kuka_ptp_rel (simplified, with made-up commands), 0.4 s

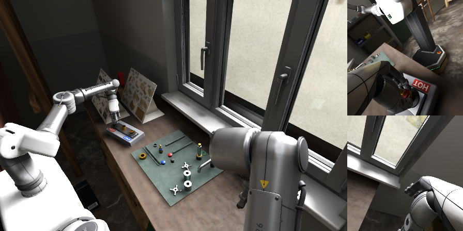R joints 86 109 -46 102 -89 98 -137, 455 -480 1224, 0 1 -100, 88 -48 0, 104, tips 9 -10 133, 25 112 135, 7 113 135, -11 113 131. L joints 70 73 -74 54 131 -102 -118, 581 563 868, 1 0 -100, 42 91 0, 17, tips 16 -33 134, 26 -65 135, 7 -68 135, -11 -46 60. Torso joints 621. Base. Camera 100 -566 1690, 55 61 -57, 71 -70 -5

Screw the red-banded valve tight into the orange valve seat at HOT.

R: PTP_REL {A1 -0.02, A2 -0.06, A3 -0.01, A4 -0.04, A5 -0.04, A6 0.00, A7 0.00}
L: PTP_REL {A1 -0.17, A2 0.04, A3 0.04, A4 -0.16, A5 -0.06, A6 -0.07, A7 -0.25}
L: GRIP(1.9)
